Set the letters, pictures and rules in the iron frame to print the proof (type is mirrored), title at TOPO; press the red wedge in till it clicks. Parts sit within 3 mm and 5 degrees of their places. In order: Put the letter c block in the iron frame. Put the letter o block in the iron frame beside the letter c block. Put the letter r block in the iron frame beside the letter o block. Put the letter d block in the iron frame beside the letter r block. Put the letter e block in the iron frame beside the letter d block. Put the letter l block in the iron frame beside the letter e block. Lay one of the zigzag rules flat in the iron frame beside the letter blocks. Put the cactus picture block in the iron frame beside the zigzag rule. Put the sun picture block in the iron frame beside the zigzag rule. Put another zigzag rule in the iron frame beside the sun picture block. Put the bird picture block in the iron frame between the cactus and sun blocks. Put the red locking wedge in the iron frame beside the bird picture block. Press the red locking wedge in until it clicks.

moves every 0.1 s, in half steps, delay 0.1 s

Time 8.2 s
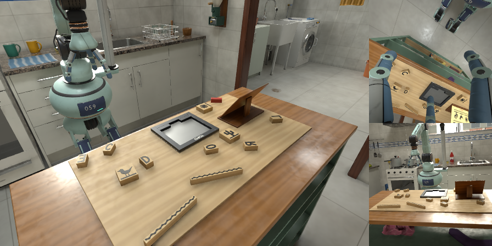C531 R410561448500600500575500566142t500418647i571541647m429541647e368460514

hold
B501501500
B504505500
B509509500
B513514500
B517519500
B520523500
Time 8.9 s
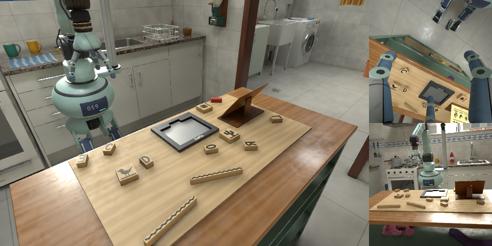C531 R414561448500600500575500566142t500418647i571541647m429541647e373460513

B523526500
B526529500
B529531500
B531533500
B532535499
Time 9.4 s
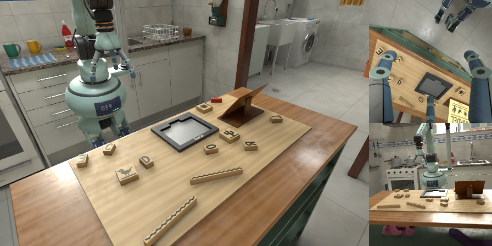C531 R435561448500600500575500566142t500418647i571541647m429541647e393460513

B533537499
B533537500
B533537500
B532535500
B531534500
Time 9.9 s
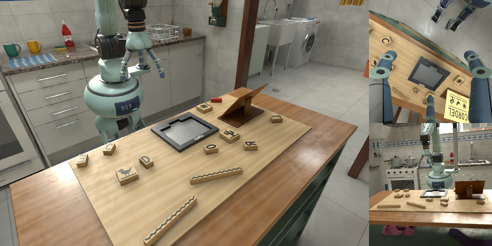C531 R462561447500600500575500566142t500418647i571541647m429541647e420460513

B529532500
B527530500
B524527500
B521523500
B517519500
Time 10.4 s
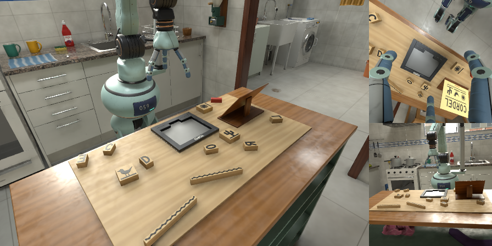C531 R485561447500600500575500566142t500418647i571541647m429541647e444460512

B513515500
B509510500
B506506500
hold
hold
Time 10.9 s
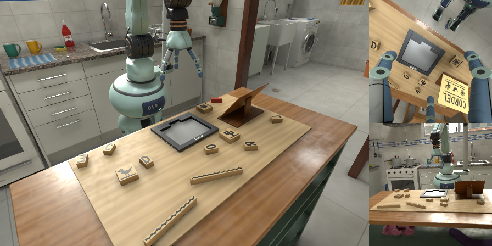C531 R495561447500600500575500566142t500418647i571541647m429541647e454460512

hold
hold
hold
R484512485500524500500t500503500i497498500m503498500
R465524469500550500500t500512500i490494500m510494500
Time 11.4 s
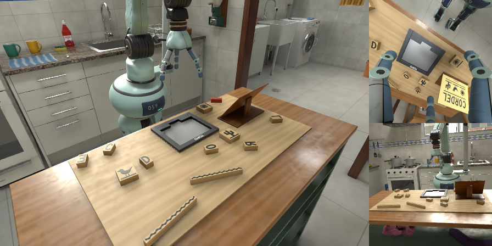C531 R495561446500600500575500566142t500418647i571541647m429541647e454460512

R450534460500574500500i490494500m510494500
R445538457500590500500t500510500i491495500m509495500
R445538457500596500500t500507499i491495499m509495499
R446534460500600502500t500506500i491495500m509495500
R450532462498598502500t500505500i491495500m510495500
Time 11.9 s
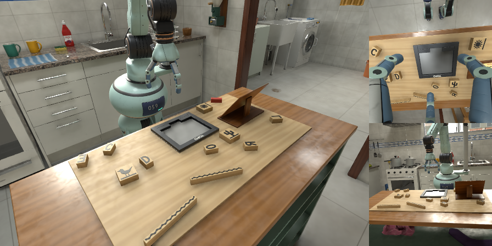C531 R482570436501600501600499500119t500432647i558533647m442533647e457461504

R454532463498596502500t500506500i496498500m504498500
R454530463500598502500t500507500i496498500m504498500
R456528464500598500500t500508500i497498500m503498500
R457530466498598500500t500507500i485492499m515491499
R457530466498598502500t500501500i498499500m502499500
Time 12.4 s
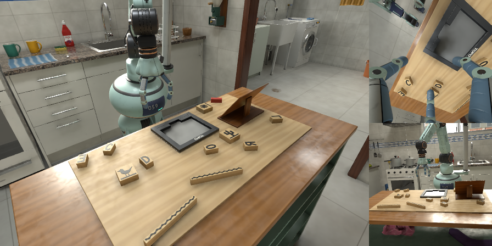C531 R469579426500600501558501419099t500442647i549529647m451529647e457464494

R455530465500600502500t500499500i499499500m501499500
R455530465500598500500t500499500i506503500m494503500
R455530465498598500500t500501500
R455530465498598500500
R453532465500598500500
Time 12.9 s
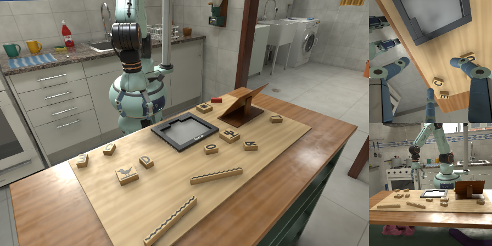C531 R457587416500600500468501405093t500444647i547527647m454527647e455469482

R450534460500600500500
R449534458500598502500
R446536460500594502500
R448538460498586500500
R452536463498570500500
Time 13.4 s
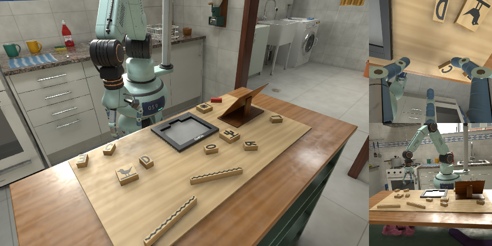C531 R443597405500600501405500469094t500445647i548527646m453527647e450476469

R464532473498544502500
R479528482498524502500
R491516492
hold
R500500500
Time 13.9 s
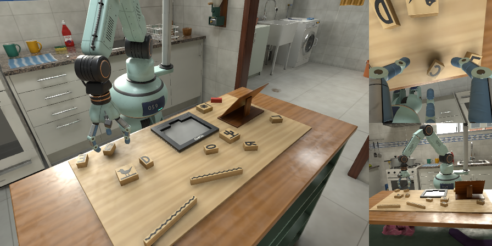C531 R435605398500600500400500507094t500445647i548527646m453527647e446483461

hold
hold
R501510504t500512500i489494500m511494500
R501522506
R501528506t500512500i490494500m511494500
R501528504t500512500i490494500m510494500
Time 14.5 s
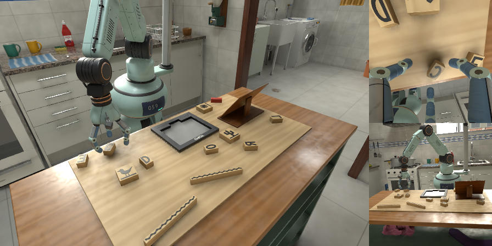C531 R435607399500600500400500507078t500453647i541524647m459523647e446483460

R500522502t500512500i490494500m510494500
R500512500t500511500i490494500m510494500
R500504500t500504499i495497499m505497499
Rt500504498i494497498m506497498
hold
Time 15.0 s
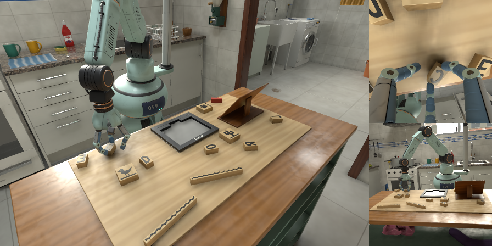C531 R435612400500600500400500507050t500468647i530517647m471516647e446485458

hold
Rt500501500
hold
hold
R500470500502498500500
R508442501502496500500
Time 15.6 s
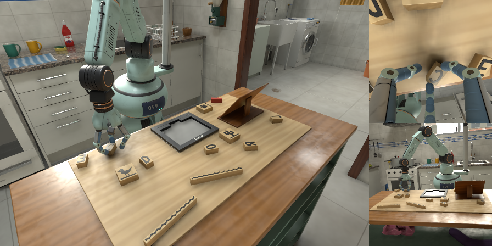C531 R435611400500600500400500507047t500471645i529515646m471515646e446485458

R543440510500484500500
R580454519500470500500i495499499
R606474523500460500500
R613494525502458500500
R617500525502454498500
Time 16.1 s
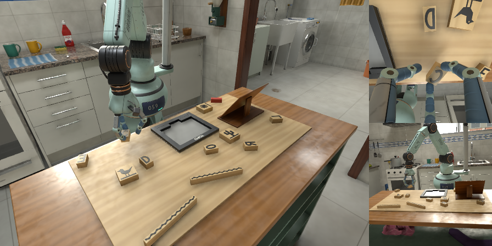C531 R454599404499600500402499482047t500471645i530515646m471515646e453478467

R617500525500452498500
R619500528500454498500
R615500527500458498500
R602502523500466498500
R586506518500474500500
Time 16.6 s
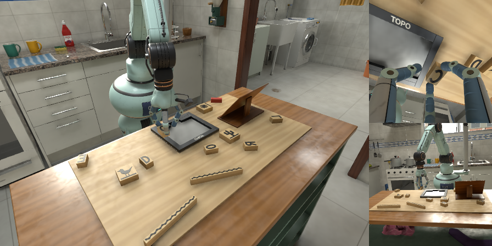C531 R485599411500600500418500443047t500471645i530515646m471515646e466477472

R561514513500486500500
R537518509500494498500
R516516503
R502510500
R498506500
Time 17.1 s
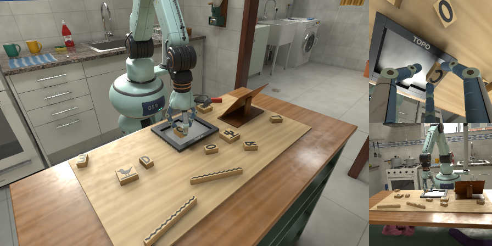C531 R497603414500600500424500435047t500471645i530515646m471515646e472480471

R498504500
R500502500
hold
hold
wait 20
R497508495
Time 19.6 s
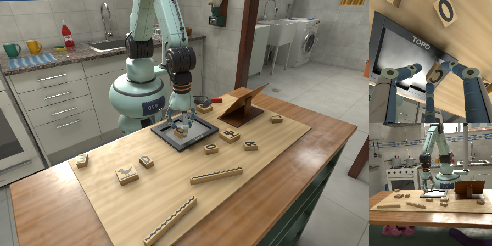C531 R497604414500600500424500435047t500471645i530515646m471515646e473480471

R496516491500498500500
R495522493
R499524496
R500524498
R501520496
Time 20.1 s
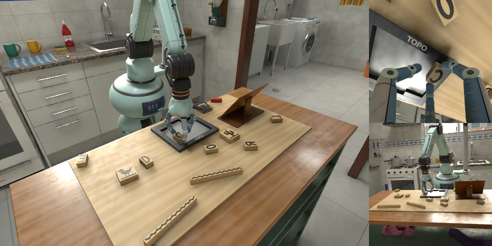C531 R496609413500600500424500435047t500471645i530515646m471515646e473483468

R499512494
R499504494
R499500496
hold
R500500498
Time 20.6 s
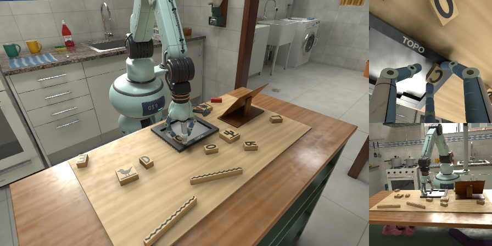C531 R496611411500600500424500435047t500471645i529515646m471515646e474485466

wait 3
Rt500498500i497500499m504500499
R500498500t500489502i505505501m496505501
R500496500t500479502i515510501m486511501
R500490500t500477501i518512501m483512501
R504468499500494500500m485509500
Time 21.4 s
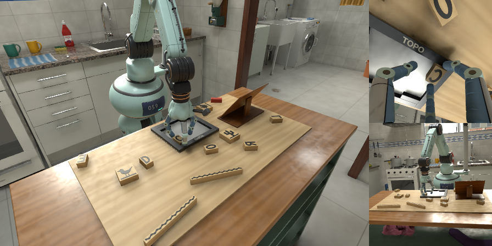C531 R496610411500600500424500435068t500457647i536521647m464521647e474484466

R513450494500484500500
R537462484500450500500
R559484476500416500500
R566498471500402502500
R564500473500402502500
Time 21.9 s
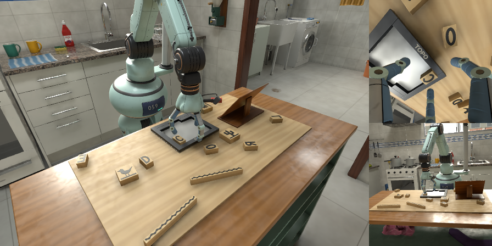C531 R506602407500600500461500408093t500445647i547527647m452527647e475483468

R559502476500410500500
R553504477500426498500
R542508481500452500500
R531512487500474500500
R517512495
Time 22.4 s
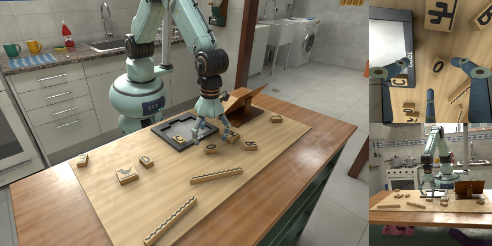C531 R520603401499600500527500404093t500445647i547527647m452527647e483492463

hold
R500502500
hold
hold
R498512500500502500500t500512500i490494500m510494500
R498524498500504500500
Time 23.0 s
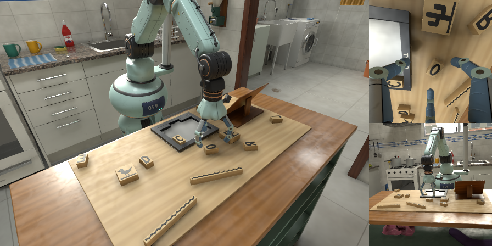C531 R521605401500600500528500404093t500446647i547527647m452527647e484493462

R498530498500504500500t500512500i490494500m510494500
R498528500t500512500i489494500m511494500
R500522500500502500500t500512500i489494500m511494500
R500512500t500511500i489494500m511494500
R500504500t500504499i495497499m505497499
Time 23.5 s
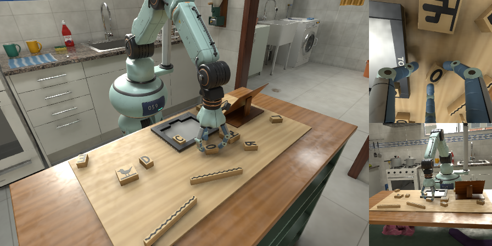C531 R521612401500600500526500403055t500466647i531518647m469518647e485497460

Rt500504499i494496498m506497498
Rt500503499
Ri494498498
hold
hold
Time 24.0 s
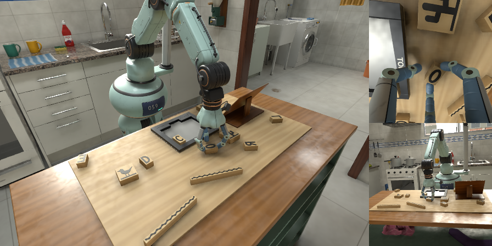C531 R521612401500600500526500403047t500471646i529515646m471515646e485497460

R500472500500506500500
R495444503500518500500
R478440518500550500500
R461452534500582500500
R450474542500596500500
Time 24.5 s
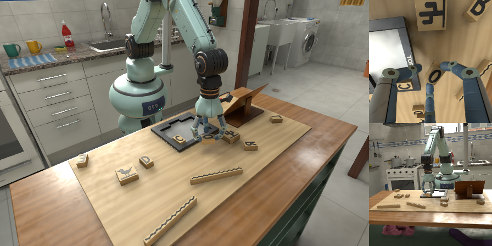C531 R518602403500600500498500400046t500472646i529514646m471515646e483491464

R447492545500598500500
R447502545500588500500
R452506542500572500500
R464512532500546500500
R476518520502522500500
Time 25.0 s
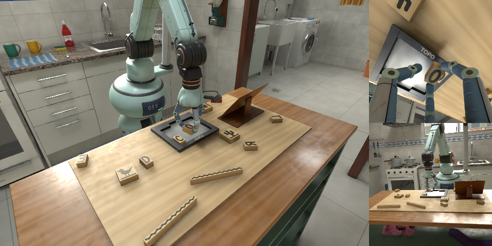C531 R504601415500600499428500431046t500472646i529514646m471515646e475480472

R488516508502506500500
R497512504
R500506500500500500500
hold
R500502500
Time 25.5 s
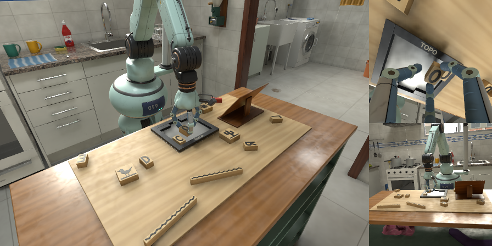C531 R502604417500600500424500435046t500472646i529514646m471515646e474480472

hold
hold
hold
R498508498500504500500
R496516497500506500500
R498522498500504500500
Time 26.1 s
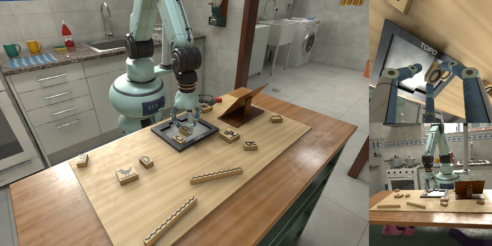C531 R502605417500600500423500436046t500472646i529514646m471515646e475480471

R500524500
R500522498
R499518496
R499510494
R497504493
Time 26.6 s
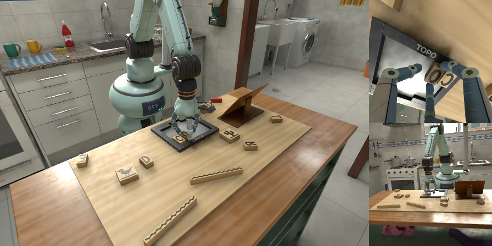C531 R501611416500600500422500438046t500472646i529514646m471515646e476483468

R499500496
hold
R500500500
hold
hold
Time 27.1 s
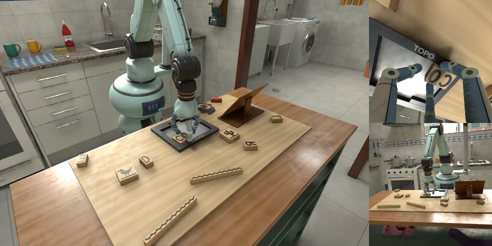C531 R501611415500600500422500438046t500472646i529514646m471515646e476484468

Rt500498500i497500499m503500499
R500498500t500488501i506505500m495505500
R500496500t500477501i515511501m485510501
R500490500t500476501i518512501m483512501
R502470498500498500500t500484500i514509500m486509500
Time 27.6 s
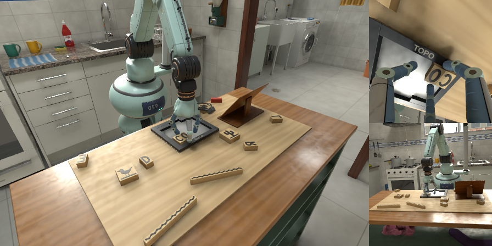C531 R501610415500600500422500438069t500456647i537521647m463521647e476484468

R509452496500488500500
R528462491500454500500
R548480484500420500500
R554494483500406502500
R550500483500404500500
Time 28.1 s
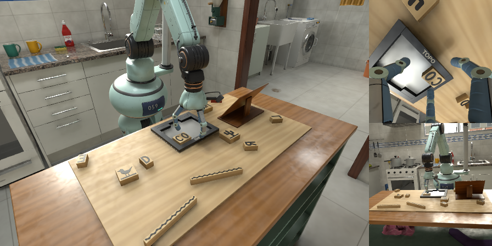C531 R508602413500600500455500411093t500445647i547527647m453528647e476482470

R548500484500402500500
R543500485500404500500
R543500487500404500500
R541502487500402500500
R539500487500402498500
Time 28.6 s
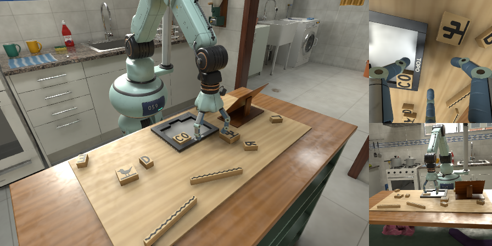C531 R521602409499600500545500410093t500445647i547527647m453528647e483488468

R539500487500402498500
R539500487498402500500
R539500487498402500500
R539500487500402500500
R539500487500402500500
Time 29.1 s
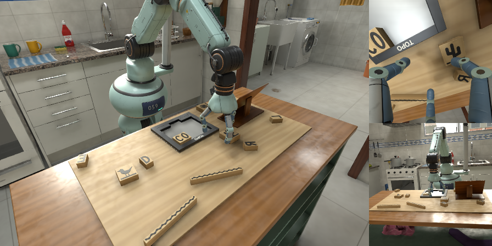C531 R532602405500600500598500483093t500445647i547527647m453528647e488493465

R539500487500402500500
R541502487500404500500
R543500485498402500500
R543500485498402500500
R545500486500402500500
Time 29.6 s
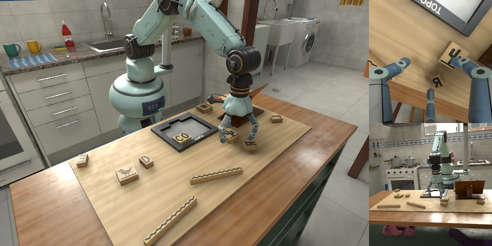C531 R543602401500600500573500569093t500445647i547527647m453528647e494501462

R550502485500406500500
R548502484500416500500
R543504485500430500500
R535508488498454498500
R526512492498478498500
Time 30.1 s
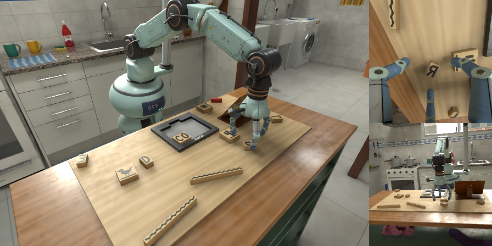C531 R556603397499600500504500600093t500445647i547527647m453528647e500513459

R513510496500492500500
R504506499
hold
hold
hold
R498514498t500506500i495497500m505497500
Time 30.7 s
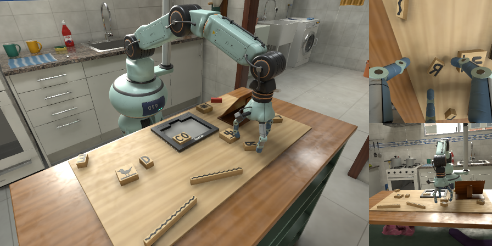C531 R558605397500600500497500600093t500445647i547527647m453528647e503518458

R498526498t500512500i489494500m510494500
R500530500500498500500t500512500m510494500
R500528500t500511500i489494500m510494500
R500520500t500512500i490494500m510494500
R500512500t500512500i490494500m510494500
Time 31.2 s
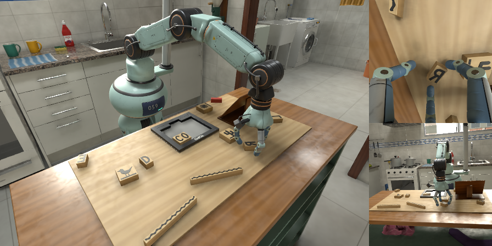C531 R558611396500600500497500600067t500459647i536521647m463521647e503521458

R500506500t500502500i499499500m502499500
Rt500505499i494496499m506496499
Rt500504498i494497498m506497498
Ri493496498m507496498
Rt500503499
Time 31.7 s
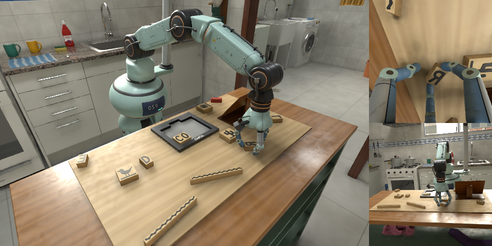C531 R558612396500600500497500600049t500470646i529515646m470516646e503522457

hold
hold
R500472500500504500500
R498448500500514500500
R487442506500546498500
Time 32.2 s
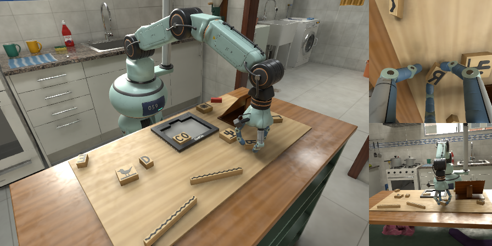C531 R558608396500600500499500600047t500471645i529514646m471515646e503520458

R473452513500580500500
R462470520500594500500
R457490523500596500500
R457498523502596500500
R458498521502600500500
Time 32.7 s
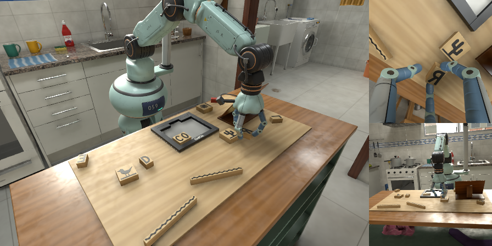C531 R549600401500600500570500572047t500471645i529514646m471515646e497506462

R460498521500598500500
R462500521500598500500
R464500520502596500500
R464500518502596500500
R464500518500596500500
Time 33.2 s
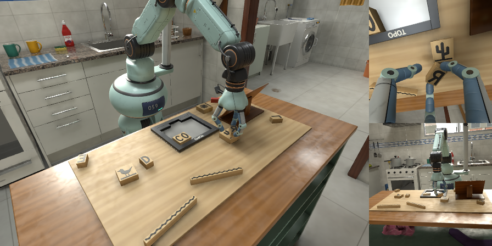C531 R538600406500600500599500487047t500471645i529514646m471515646e491496466

R462500518500598500500
R462500520502600500500
R462500520502598500500
R464500518500596500500
R462498520500598500500
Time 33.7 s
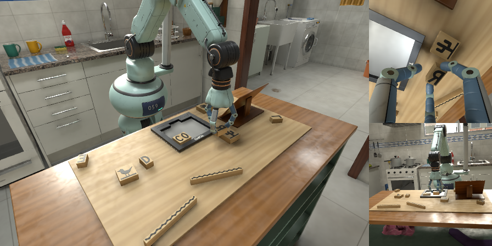C531 R528600412500600500548500412047t500471645i529514646m471515646e486489469

R460498521500598500500
R458500521500596500500
R455500522502596500500
R455500524502596500500
R455504522500584500500
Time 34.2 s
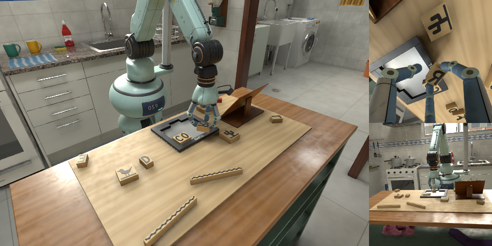C531 R516600418500600500459500409047t500471645i529514646m471515646e480482473

R460506521500568500500
R469512517500542500500
R478516510500520500500
R489516504
R498512502
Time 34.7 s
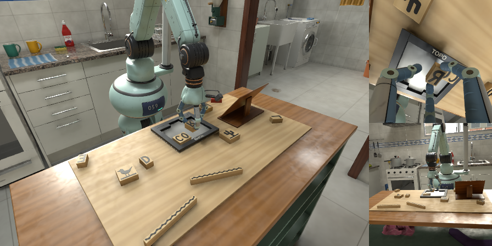C531 R507603422500600500423500436047t500471645i529514646m471515646e476479475

R500506500500500500500
R500502500
hold
hold
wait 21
R498510500500502500500
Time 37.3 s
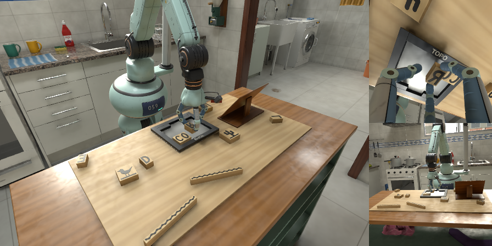C531 R507604422500600500423500436047t500471645i529514646m471515646e476479474

R498518498
R498524498500502502500
R500526498
R500522498
R499514496
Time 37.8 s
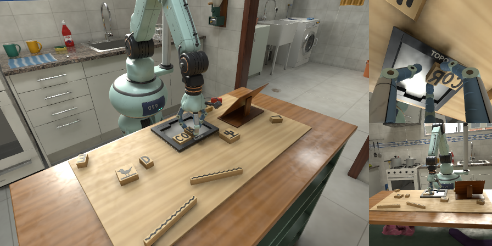C531 R507609421499600500423499437047t500471645i529514646m471515646e478482472

R499508496
R499504494
hold
R498500498
hold
